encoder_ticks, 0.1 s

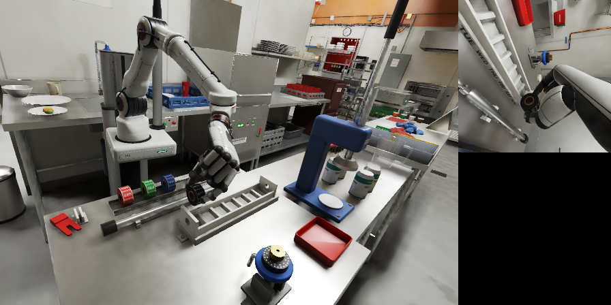R joints -18 24 96 -81 51 26, 739 35 99, 8 -68 -73, 99 14 -2, 29, tips 21 31 177, 22 101 178, 9 63 89, -14 60 80, -31 59 72. Torso joints 487. Camera 1182 -205 448, -74 54 -41, 54 83 13
1840,2326,3141,1126,2632,2349,29,21,31,177,22,101,178,9,63,89,-14,60,80,-31,59,72,487

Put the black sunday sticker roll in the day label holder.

1863,2372,3077,1130,2609,2334,14,22,47,174,23,86,175,9,64,89,-15,60,80,-30,59,72,487
